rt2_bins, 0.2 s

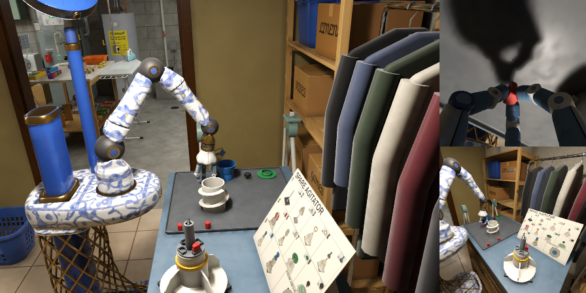R 410 120 52, -15 -2 -99, 13 -99 0, 10, tips 0 -13 146, 10 7 146, -12 7 146. Base. Camera 457 -1264 803, 2 92 -39, 100 -4 -4

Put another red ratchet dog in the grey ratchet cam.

0 126 106 161 129 126 146 255 128 128 128 128 127 128 128 128 128 128 128 128
